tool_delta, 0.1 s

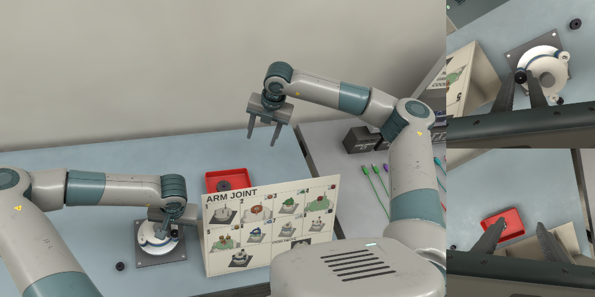R 202 851 675, 0 100 0, 94 0 -33, 68. L -59 971 386, 0 100 0, -100 0 9, 25. Base. Camera 1079, 7 80 59, 100 -9 0

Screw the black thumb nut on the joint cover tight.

R500500500 L500500500500500570476 B500500500
